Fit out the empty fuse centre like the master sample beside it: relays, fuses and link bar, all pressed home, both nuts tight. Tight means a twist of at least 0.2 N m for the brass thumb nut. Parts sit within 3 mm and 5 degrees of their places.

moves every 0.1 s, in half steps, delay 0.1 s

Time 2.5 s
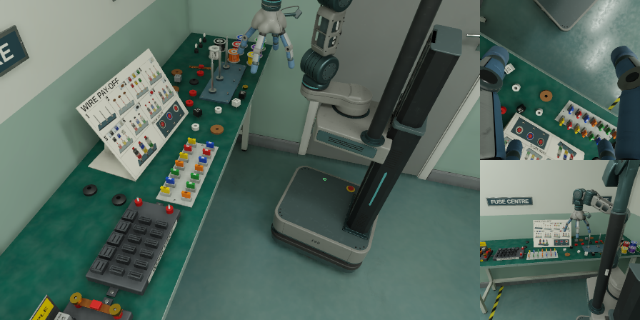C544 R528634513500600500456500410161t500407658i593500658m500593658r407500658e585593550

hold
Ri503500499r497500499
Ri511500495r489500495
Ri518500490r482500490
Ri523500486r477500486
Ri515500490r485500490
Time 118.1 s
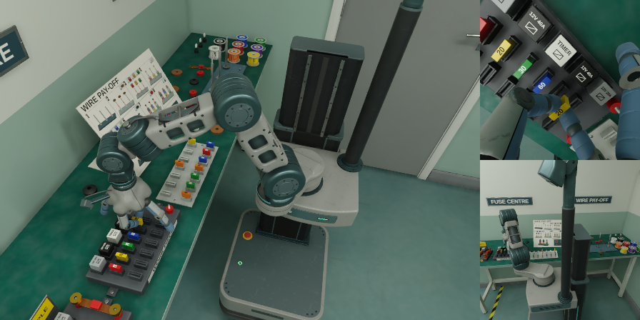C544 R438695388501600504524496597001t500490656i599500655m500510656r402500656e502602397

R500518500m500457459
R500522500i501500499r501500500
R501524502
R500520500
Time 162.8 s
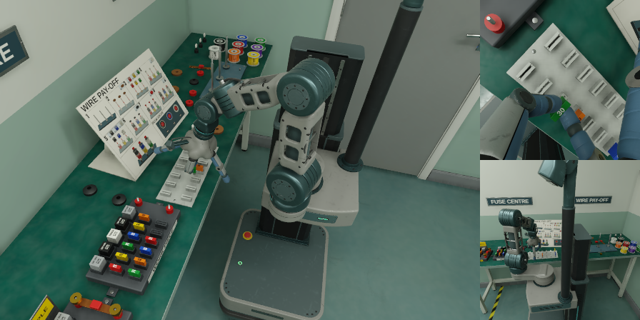C544 R470693437474596507525499597001t500490656i618500643m500511657r382500643e539593402

R459494389i493500505m500462469r507500505
R458500387503500500500i493500505r507500505
R458502387i494500504r507500505
R460502386i494500504r507500505
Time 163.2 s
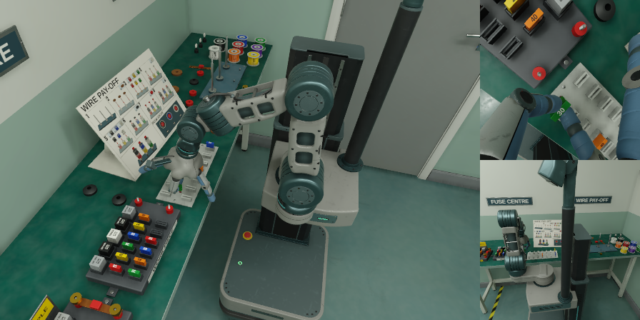C544 R461691414475596509525497597001t500490656i610500649m500511657r390500649e540594399

R460502391500500500500r504500502
R464502398r500500499
R469508414501500502500r497500498
R478518438
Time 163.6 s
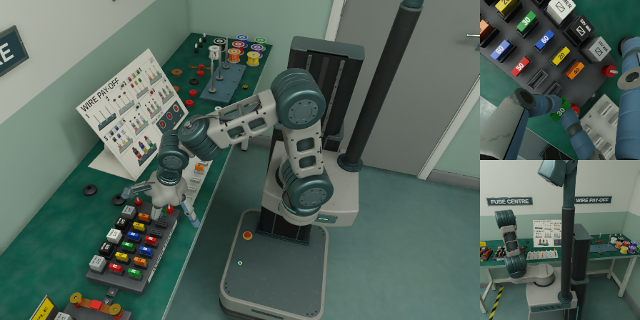C544 R453692392476596510525497597001t500490656i605500653m500511657r394500652e533596394

R485520463500500500500m500462468r503500502
R493514485r503500502
Rt500523484r502500501
hold
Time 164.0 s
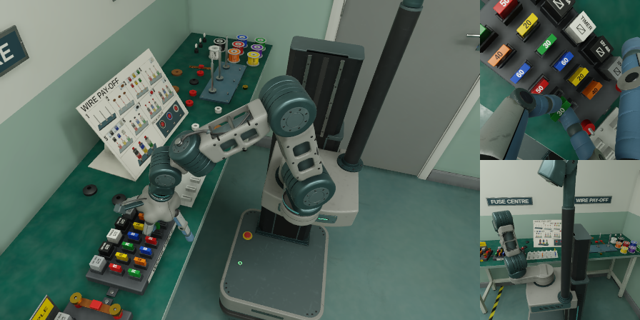C544 R450695385476596510526496597001t500490656i605500653m500510657r395500653e528598390

R500500503
Rr502500501
hold
Rt500526481m500459463r503500501
R502506499t500528479m500457459r503500501
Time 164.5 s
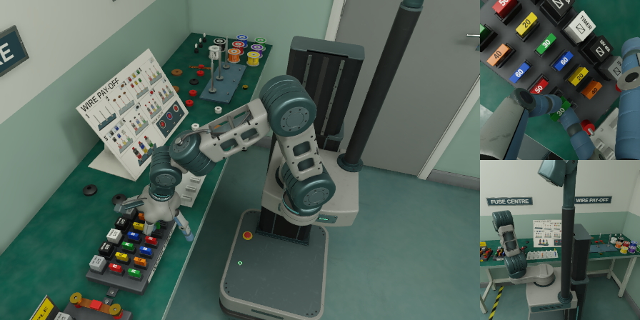C544 R450695385475596510525496597001t500490656i605500653m500510657r396500653e528598390

R502512499m500456458r503500501
R502516499r505500502
R500518500
R500522500
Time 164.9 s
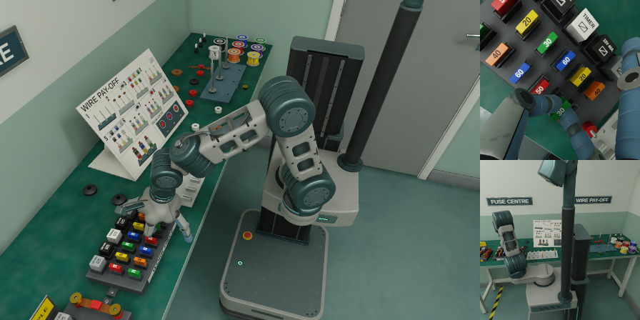C544 R451697385475596510525496597001t500490656i605500653m500510657r400500654e527598390

R500524500
hold
R502508499
hold
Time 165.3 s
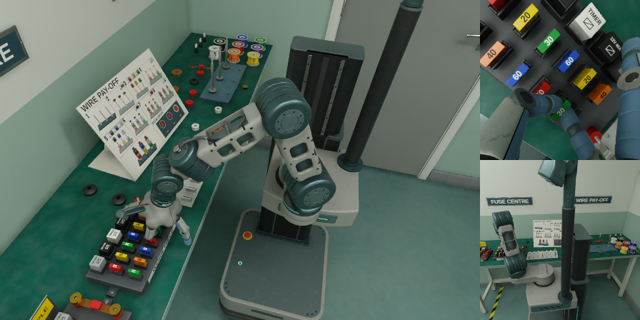C544 R450701385475596510525496597001t500491656i605500653m500510657r402500655e526599390

R502504499502500499500
hold
hold
R500512500500500500500
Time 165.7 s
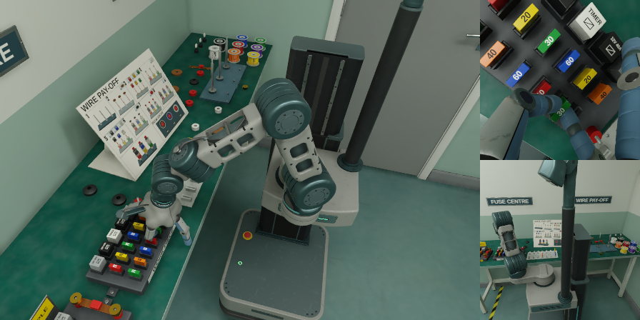C544 R450701385475596511526496597001t500491656i605500653m500510657r402500655e526599389

R500518500
R502522499
R500524500
R500520500t500529478m500457460
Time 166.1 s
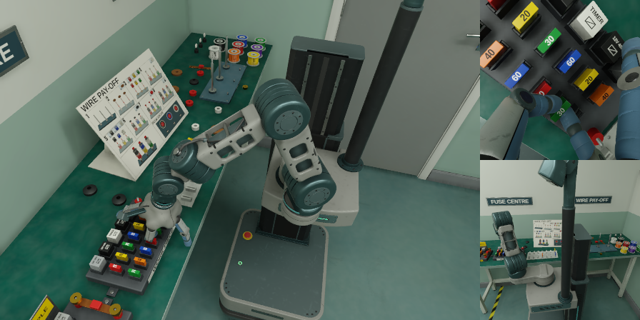C544 R450702385475596511526496597000t500491655i605500653m500510657r402500655e525599389

hold
hold
R502508499t500516490m500475483
R502500499t500499500m500499500
R500498500t500498500m500502500
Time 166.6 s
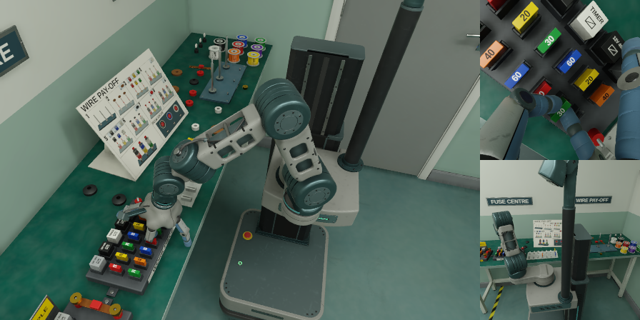C544 R450702385475596510526496597001t500491655i605500653m500511657r402500655e525599389

R501492502t500499500m500500499
R502460509t500498499m500502499
R506430526t500497499i501500499m500504499r498500499
R514442568t500495500i510500493m500506500r487500493
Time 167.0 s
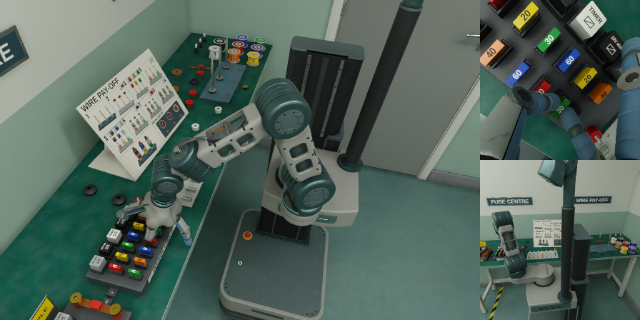C544 R451699385475596511525496597007t500487656i605500653m500513657r402500655e527598390

R520476607499500498500t500495502i511500492m500505501r485500491
R522498626t500496502i512500491r482500489
R526504631499500498500i511500491m500502501r485500489
R526506628499500498500i508500493r489500491
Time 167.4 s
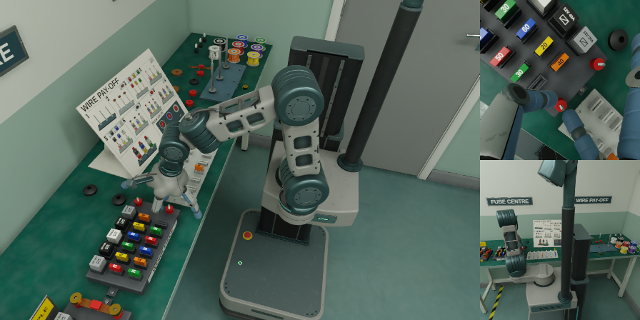C544 R454692405476596510525497597017t500482657i615500646m500518657r388500648e534595397

R526508628499500498500i506500495r493500494
R527508630499500498500
R526508631
R525506629499500498500
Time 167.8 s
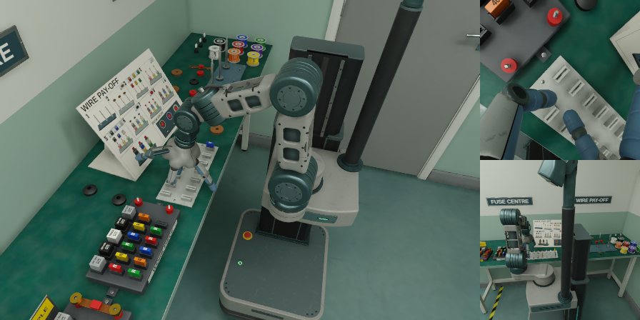C544 R460693432476597508525498597019t500481657i624500638m500519657r377500639e533594403

R526506628
R525506629499500498500
R525508629
R525508624497500500500e464514570
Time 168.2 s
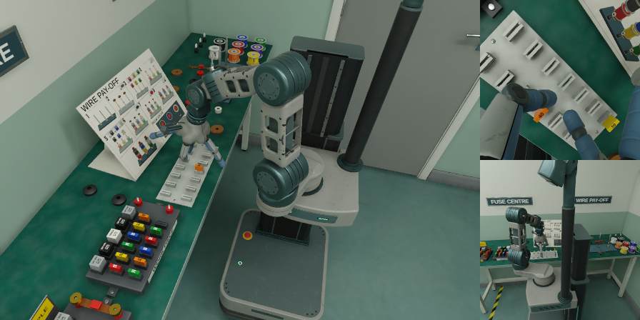C544 R465694459477597507524499597019t500481657i624500638m500519657r376500638e526594412

R525506616
R521504596
R513504574
R509502539
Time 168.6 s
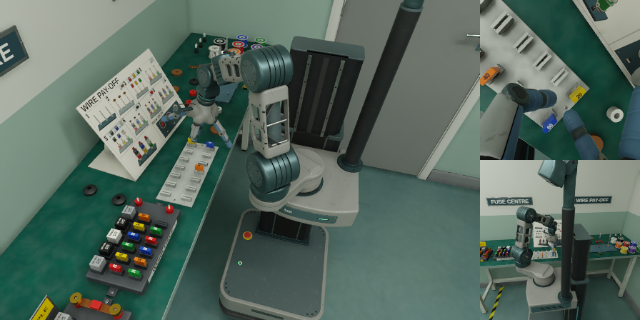C544 R470696483477597506524500597019t500481657i624500638m500519658r376500638e519597426

hold
hold
R499500498
hold
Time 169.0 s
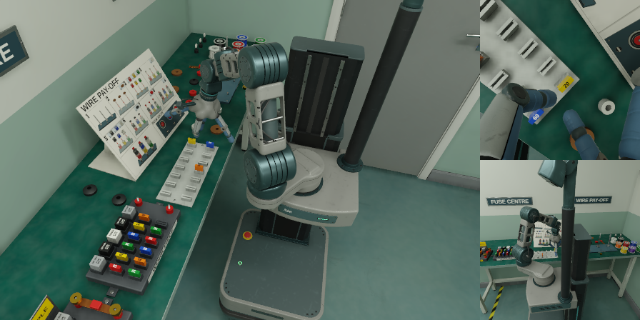C544 R472696488477597506524500597019t500481657i624500638m500519658r376500638e518597430

R486512501
R464534506499500498500
R458550508
R474552506
